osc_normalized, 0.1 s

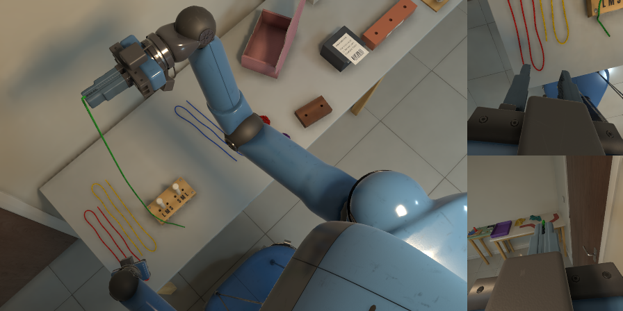R 566 19 1646, 9 100 0, 100 -9 0, 2. L 426 222 967, 25 -11 -96, -41 -91 0, 42. Base. Camera 156 73 2366, 22 -21 -95, -69 -72 0

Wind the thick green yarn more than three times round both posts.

[0.023, -0.160, -0.020, 0.021, 0.000, 0.001, 0.99, 0.000, 0.000, 0.000, 0.000, 0.000, 0.000, 0.10, 0.000, 0.000, 0.000]
